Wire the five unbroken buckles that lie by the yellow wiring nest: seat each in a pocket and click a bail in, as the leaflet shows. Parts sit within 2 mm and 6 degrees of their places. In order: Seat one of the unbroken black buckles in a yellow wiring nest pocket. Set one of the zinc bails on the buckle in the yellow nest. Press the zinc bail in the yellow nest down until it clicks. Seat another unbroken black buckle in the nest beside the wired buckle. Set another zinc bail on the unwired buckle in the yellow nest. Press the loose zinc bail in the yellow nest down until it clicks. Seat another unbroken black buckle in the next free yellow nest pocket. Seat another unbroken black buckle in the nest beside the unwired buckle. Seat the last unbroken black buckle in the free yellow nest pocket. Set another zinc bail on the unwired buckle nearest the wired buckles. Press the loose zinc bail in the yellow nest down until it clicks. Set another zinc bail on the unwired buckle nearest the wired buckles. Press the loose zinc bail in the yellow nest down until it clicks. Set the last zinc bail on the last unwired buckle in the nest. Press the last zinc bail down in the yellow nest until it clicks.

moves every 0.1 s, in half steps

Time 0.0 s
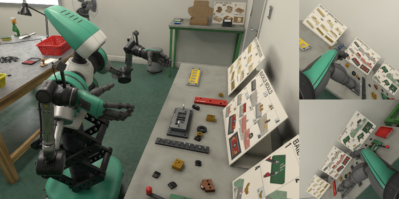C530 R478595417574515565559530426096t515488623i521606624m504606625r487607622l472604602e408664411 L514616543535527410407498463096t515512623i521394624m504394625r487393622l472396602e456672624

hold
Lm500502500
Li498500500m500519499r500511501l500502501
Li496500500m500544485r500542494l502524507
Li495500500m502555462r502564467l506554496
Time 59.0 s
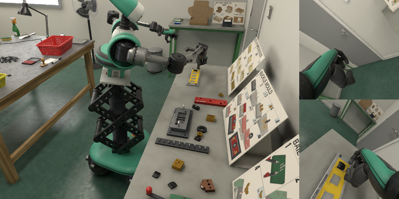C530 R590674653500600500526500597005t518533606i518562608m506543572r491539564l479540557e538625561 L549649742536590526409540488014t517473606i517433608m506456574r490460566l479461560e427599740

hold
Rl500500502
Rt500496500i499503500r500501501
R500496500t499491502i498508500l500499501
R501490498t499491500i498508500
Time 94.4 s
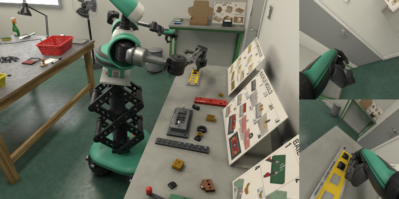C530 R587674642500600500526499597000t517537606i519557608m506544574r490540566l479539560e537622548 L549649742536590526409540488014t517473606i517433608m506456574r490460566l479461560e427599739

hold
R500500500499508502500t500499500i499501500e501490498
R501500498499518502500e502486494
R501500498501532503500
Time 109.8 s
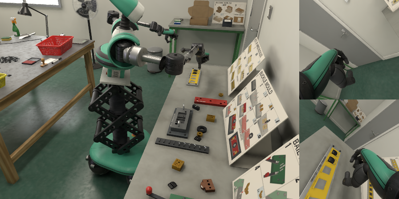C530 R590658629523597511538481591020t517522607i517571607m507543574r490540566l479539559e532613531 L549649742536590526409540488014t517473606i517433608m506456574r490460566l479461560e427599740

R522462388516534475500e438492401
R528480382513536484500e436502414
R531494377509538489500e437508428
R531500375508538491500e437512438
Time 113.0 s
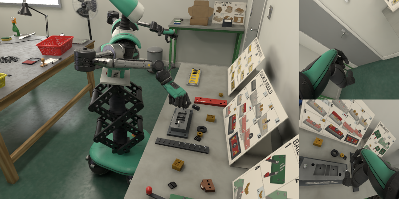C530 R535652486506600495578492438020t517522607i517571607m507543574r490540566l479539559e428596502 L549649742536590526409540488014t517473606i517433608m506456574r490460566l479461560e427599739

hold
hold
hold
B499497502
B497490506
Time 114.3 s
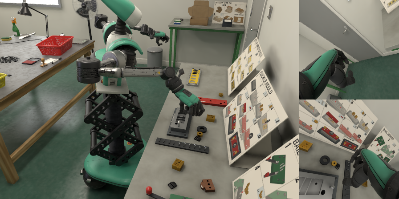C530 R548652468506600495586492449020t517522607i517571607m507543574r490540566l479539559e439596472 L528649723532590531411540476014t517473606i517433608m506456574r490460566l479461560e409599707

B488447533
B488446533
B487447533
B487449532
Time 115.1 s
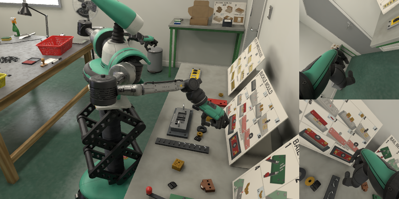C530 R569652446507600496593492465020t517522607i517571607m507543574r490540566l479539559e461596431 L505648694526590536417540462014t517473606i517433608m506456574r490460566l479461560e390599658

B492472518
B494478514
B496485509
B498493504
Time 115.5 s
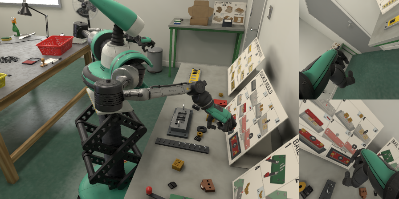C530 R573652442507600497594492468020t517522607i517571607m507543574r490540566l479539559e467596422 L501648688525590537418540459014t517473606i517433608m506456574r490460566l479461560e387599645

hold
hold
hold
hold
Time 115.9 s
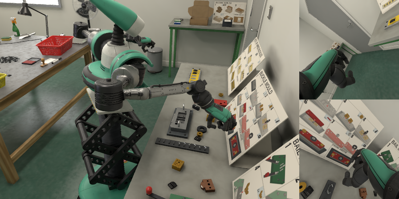C530 R573652443507600496594492468020t517522607i517571607m507543574r490540566l479539559e467596421 L501649688525590537418540458014t517473606i517433608m506456574r490460566l479461560e387599645

hold
hold
hold
R501500487498506499500
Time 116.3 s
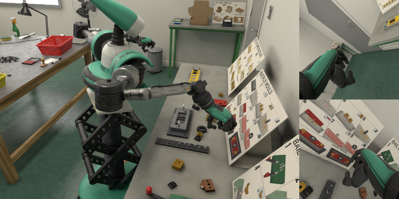C530 R573652442507600496594492468020t517522607i517571607m507543574r490540566l479539559e467596421 L501649688525590537418540458014t517473606i517433608m506456574r490460566l479461560e387599645

R504502464498516496500
R510506433497530493500
R513506406498544489500
R511508386497552486500e507510497
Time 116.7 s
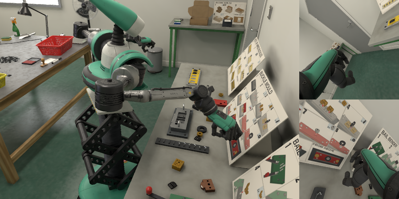C530 R575653427511599492583486446020t517522607i517571607m507543574r490540566l479539559e467596421 L501649688525590537418540459014t517473606i517433608m506456574r490460566l479461560e387599645

R509508375497558486500e510514495
R500506371498560489500e510512495
R486504370501560491500
R470500373503560492500
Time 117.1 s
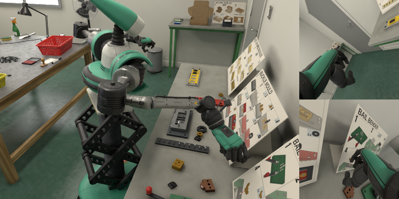C530 R574654400514598487553481417020t517522607i517571607m507543574r490540566l479539559e469598421 L501649688525590537418540459014t517473606i517433608m506456574r490460566l479461560e387599645

R454500380505560496500
R443506389509558501500
R438518401511554505500
R443534415515546507500e509510497
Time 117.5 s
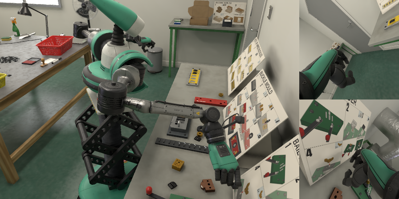C530 R564656381510599488521486403020t517522607i517571607m507543574r490540566l479539559e470598421 L501649688525590537418540458014t517473606i517433608m506456574r490460566l479461560e387599645

R450550430516538508500e515516495
R459558442513532509500
R465558454511526509500
R476542468510518506500
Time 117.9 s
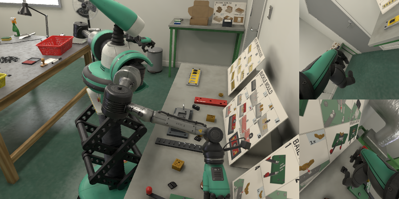C530 R554668368501600498496498400020t517522607i517571607m507543574r490540566l479539559e474601420 L501649688525590537418540459014t517473606i517433608m506456574r490460566l479461560e387599645

R484528480507512504500
R492512490
hold
hold
hold
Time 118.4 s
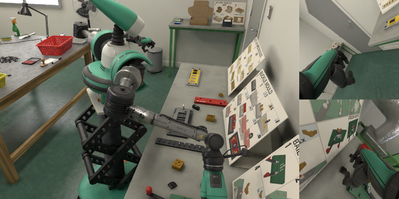C530 R552671366500600500493500400020t517522607i517571607m507543574r490540566l479539559e476602419 L501649688525590537418540458014t517473606i517433608m506456574r490460566l479461560e387599645

R497510501
R493524500
R488540500500498500500
R487550499500496500500
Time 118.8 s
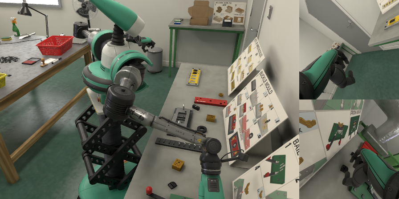C530 R550677366500600500493500400020t517522607i517571607m507543574r490540566l479539559e475602419 L501649688525590537418540458014t517473606i517433608m506456574r490460566l479461560e387599645

R489550498
R494540498
R498526499
R500514500
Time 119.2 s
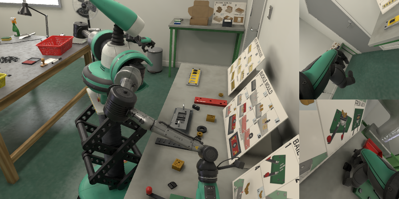C530 R549683365500600500494500400020t517522606i517571607m507543574r490540566l479539559e476604419 L501649688525590537418540458014t517473606i517433608m506456574r490460566l479461560e387599645

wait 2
Rt500500501
Ri500500502
hold
R502506501
R502504501
R503502499
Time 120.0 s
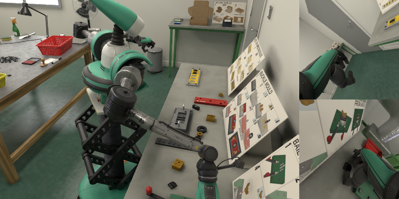C530 R549683366500600500494500400020t517523606i517571607m507543574r490540566l479539559e476604419 L501649688525590537418540458014t517473606i517433608m506456574r490460566l479461560e387599645

R504500500
Ri499501502
R502500501
hold
Ri500501501
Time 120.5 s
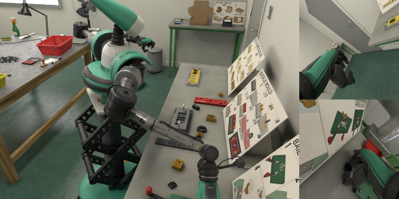C530 R550683366500600500494500400020t517523607i517571609m507543574r490540566l479539559e477603419 L501649688525590537418540458014t517473606i517433608m506456574r490460566l479461560e387599645

Rt500503500i500497500
Rt501505500i501494500
Ri501494499
Ri501494500
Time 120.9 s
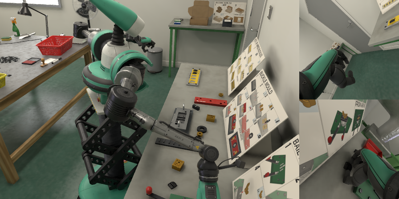C530 R550683366500600500494500400013t518527607i518565608m507543574r490540566l479539559e477603419 L501649688525590537418540458014t517473606i517433608m506456574r490460566l479461560e387599645

Rt500502500i501495500
Rt499497500i500499500
Rt499500498i500498498m500500499r500500499l500500499
Rt500502498i500498498m500500497r500500497l500500497
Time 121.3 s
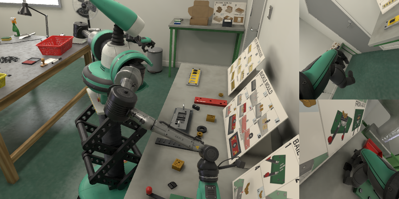C530 R550683366500600500494500400013t517526606i518563607m507543574r490540565l479539559e477603419 L501649688525590537418540458014t517473606i517433608m506456574r490460566l479461560e387599645

Rt500505499i500497499l501500497
R500498500t501504499m500500497r500500497
R500494500i501496499m500500497r500500497l501501498
R501484503i501495499m500500497l500500498
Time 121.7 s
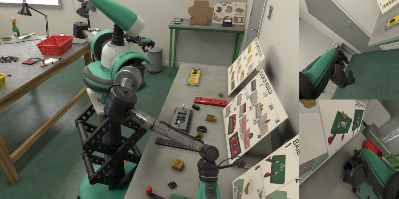C530 R550682366500600500494500400011t518528606i518564608m507543570r491540561l479540555e477603419 L501649688525590537418540458014t517473606i517433608m506456574r490460566l479461560e387599645

R501472506498498499500m500500497r500500497l500500498e484500502
R505452518495494497500i501494498m500500497l500500498
R510432533493490496500
R516410549490484494500m500500497r499501499l500501499
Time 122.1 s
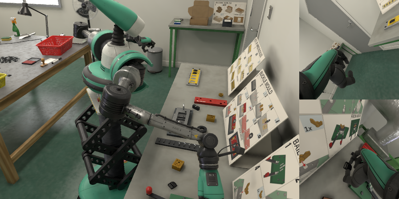C530 R552671370503600496499496400011t518528607i518564608m507544566r491540559l479540553e472602420 L501649688525590537418540458014t517473606i517433608m506456574r490460566l479461560e387600645

R520402561485480493500
R525414576487476494500
R531436589491472496500m500501499r500501499l500501499
R538462603496466500500e489498502
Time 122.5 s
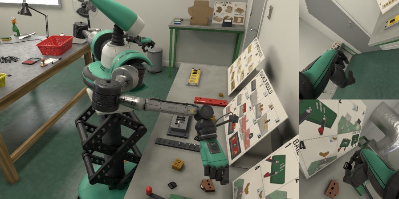C530 R558655386508599488517487402011t518528607i518564608m507544564r490541558l478541553e465597422 L501649688525590537418540458014t517473606i517433608m506456574r490460566l479461560e387600645

R545484615499462502500
R548496621502460501500t499502499r500502499
R547500623501460503500
R546500625501460503500
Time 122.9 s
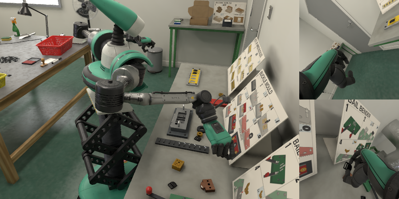C530 R567654411509599490544487411011t518528607i518564608m507544564r490543557l478541552e468597421 L501649688525590537418540458014t517473606i517433608m506456574r490460566l479461560e387599645

R546500625502458501500
R545500622502458501500
R545500622502460501500e553516491
R545500622500460500500
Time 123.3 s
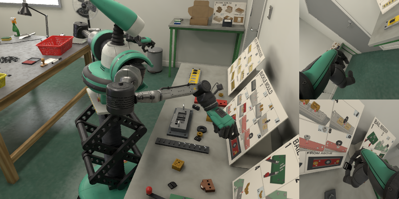C530 R576654434510599493565488425011t518528607i518564608m507544564r490543557l478541552e477598420 L501649688525590537418540458014t517473606i517433608m506456574r490460566l479461560e387599645

R545500622500460500500
R541500624500460500500
R536500625501460498500
R528498627501458498500
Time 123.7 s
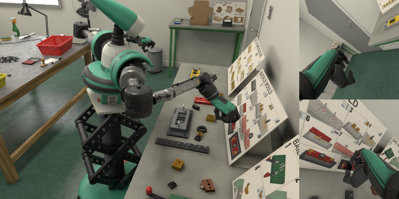C530 R585654462512599496586488450011t518528607i518564608m507544564r490543557l478541552e492601420 L501649688525590537418540458014t517473606i517433608m506456574r490460566l479461560e387599645

R520498627501458498500
R517498630502460497500
R514500630500460496500
R514500630500460496500
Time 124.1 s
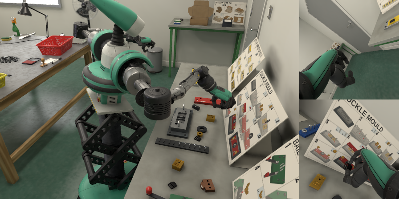C530 R589654489514599500596486477011t518528607i518564608m507544564r490543557l478541552e508605423 L501649688525590537418540458014t517473606i517433608m506456574r490460566l479461560e387599645

R512500629500460496500
R512500629500460496500
R512500629500460496500
R512500629499460494500e577526554
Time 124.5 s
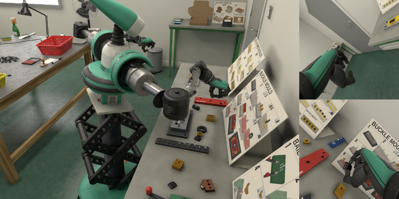C530 R591654516516599504599484505011t518528607i518564608m507544564r490543557l478541552e525612432 L501649688525590537418540458014t517473606i517433608m506456574r490460566l479461560e387599645

R509498630499460494500e575522565
R504498631499460494500e570520569
R495500630499460497500e563520572
R489500628498460499500e559514578
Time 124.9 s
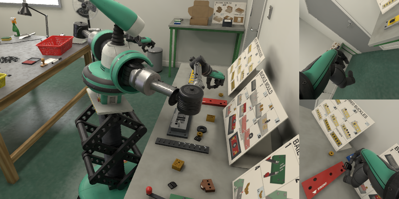C530 R592654543517598507593482533011t518528607i518564608m507544564r490543557l478541552e540616446 L501649688525590537418540458014t517473606i517433608m506456574r490460566l479461560e387599645

R484498628497460498500
R482498628497460498500
R482498628497460501500
R482498628497460501500
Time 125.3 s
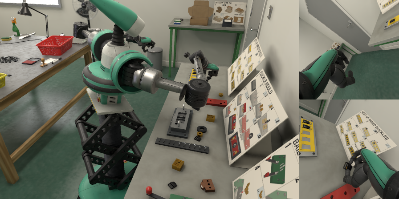C530 R588654570514599509579483558011t518528607i518564608m507544564r490543557l478541552e550619464 L501649688525590537418540458014t517473606i517433608m506456574r490460566l479461560e387600645

R482498628498460499500e530502598
R482500628498460499500e522498600
R483498630498460499500e515496602
R482500628500460500500e508498605
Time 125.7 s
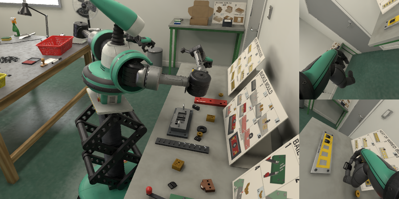C530 R584654597512599510559485579011t518528607i518564608m507544564r490543557l478541552e555619486 L501649688525590537418540458014t517473606i517433608m506456574r490460566l479461560e387599645

R482506624500462500500e500500607
R485518612497466501500e492502602
R489532598494470501500
R491554580492476505500
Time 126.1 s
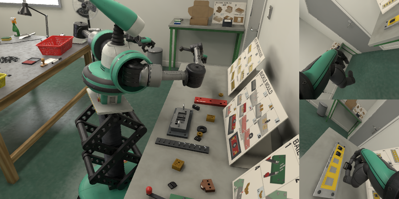C530 R581659620508599509539489591011t518528607i518564608m507544564r490543557l478541552e554619508 L501649688525590537418540458014t517473606i517433608m506456574r490460566l479461560e387599645

R494566565490480508500
R496570554489484510500
R499566547490486508500
R498550532492490505500
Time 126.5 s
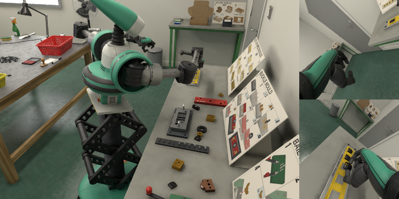C530 R579672631501600501528499596011t518528607i518564608m507544564r490543557l478541552e547623526 L501649688525590537418539458014t517473606i517433608m506456574r490460566l479461560e387599645

R500532519496494502500e478498538
R503516507
hold
hold
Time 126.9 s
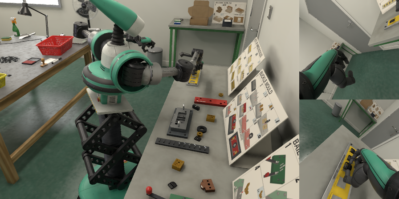C530 R579675632500600500527500596011t518528607i518564608m507544564r490543557l478541552e543623531 L501649688525590537418540458014t517473606i517433608m506456574r490460566l479461560e387599645

hold
hold
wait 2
R499498497
hold
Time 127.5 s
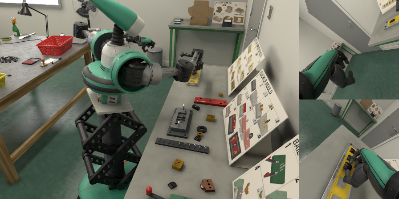C530 R579675632500600500527500596011t518528607i518564608m507544564r490543557l478541552e544623530 L501649688525590537418540458014t517473606i517433608m506456574r490460566l479461560e387599645

hold
hold
R504504500500496500500
R510510499500494500500
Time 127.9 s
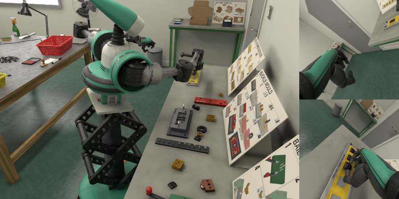C530 R580676632500600500525500597011t518528607i518564608m507544564r490543557l478541552e544623531 L501649688525590537418540458014t517473606i517433608m506456574r490460566l479461560e387599645

R510516499500494500500e494496513
R507516500500494500500e495494511
R504510500
R499508502
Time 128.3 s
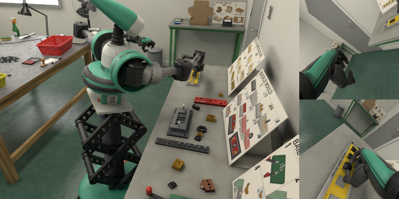C530 R581679632500600500522500598011t518528607i518564608m507544564r490543557l478541552e542623533 L501649688525590537418540458014t517473606i517433608m506456574r490460566l479461560e387599645

hold
R497502501
hold
hold
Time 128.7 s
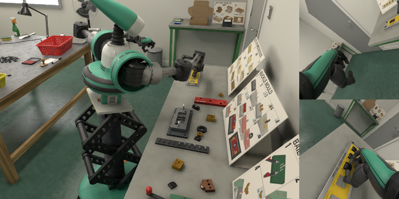C530 R581679632500600500522500598011t518528607i518564608m507544564r490543557l478541552e542623533 L501649688525590537418540458014t517473606i517433608m506456574r490460566l479461560e387599645

hold
Rt500501499i500497498
Rt501500500i500500501
R501500498t500499500i500501500
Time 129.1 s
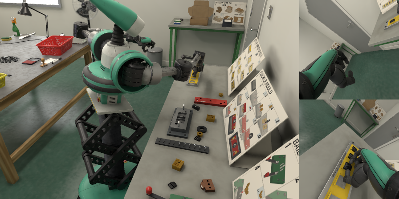C530 R581679632500600500522500598011t518528607i518564609m507544564r490543557l478541552e542623533 L501649688525590537418540458014t517473606i517433608m506456574r490460566l479461560e387599645

Rt500498500i500502500
Rt499497500i500503499
Ri500502500
Rt499500500i500502500m500499504r500499502l500499502
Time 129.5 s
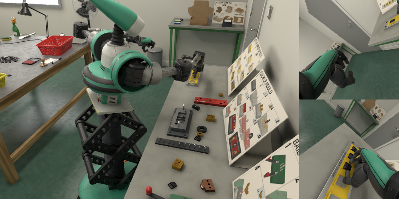C530 R581679632500600500522500598016t518525607i518567608m507544564r490543557l478541552e542623533 L501649688525590537418540458014t517473606i517433608m506456574r490460566l479461560e387599645

Rm500500506r500497504l501497503
R500498500m500500506r500497504l501498504
Rt500501499m500500506r500497504l501498503
R499498502r500500502l500500502
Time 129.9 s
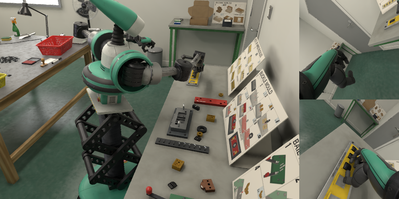C530 R581679632500600500522500598014t517526607i518567608m507544572r490539562l479539556e542623533 L501649688525590537418540458014t517473606i517433608m506456574r490460566l479461560e387599645

R501500503m500500503r500500502l500500502
R501500503r500500502l500500502
R501500503r500500502
R501498503i499500499l500500502
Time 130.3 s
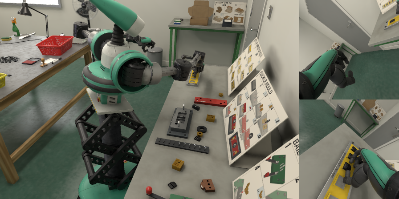C530 R581679633500600500522500598015t517526606i518567608m507544574r490539564l479538558e542623534 L501649688525590537418540459014t517473606i517433608m506456574r490460566l479461560e387599645

Rr500501501
R499498502t500501500r500501501
R498494499
R498488499
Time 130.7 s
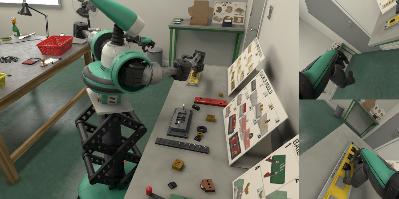C530 R581678633500600500522500598014t517526607i517567607m507544574r490540566l478539560e542623533 L501649688525590537418540458014t517473606i517433608m506456574r490460566l479461560e387599645

R499480497
R499476497
R500476496
R499484497
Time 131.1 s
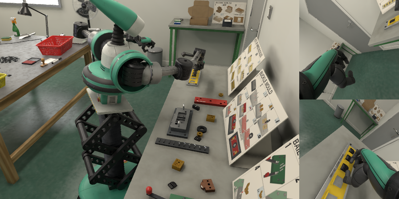C530 R581674632500600500522500598014t517527607i517567607m507544574r490540566l478539560e543621532 L501649688525590537418540458014t517473606i517433608m506456574r490460566l479461560e387599645

hold
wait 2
R500496500t499496500i499504500
R500490500
R500478496i500503500
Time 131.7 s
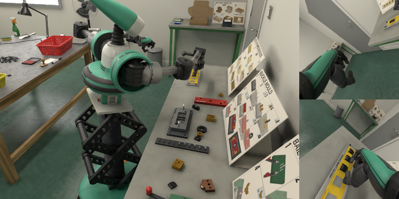C530 R581673632500600500522500598018t517524606i517570607m507544574r490540566l478539560e543620532 L501649688525590537418540458014t517473606i517433608m506456574r490460566l479461560e387599645

R501466487502498497500
R506448466507498493500t500499500
R507436445511496490500
R511434419514494490500e549482384
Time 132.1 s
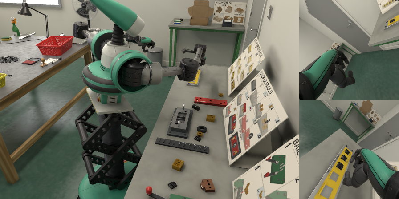C530 R582663626505600505520495598020t517523606i517571607m507544574r490540566l478539560e550618521 L501649688525590537418540458014t517473606i517433608m506456574r490460566l479461560e387599645

R512438403512490489500e540484376
R516458387506490490500e528490375
R517474380503488492500e514500378
R521490375499488494500e502506382
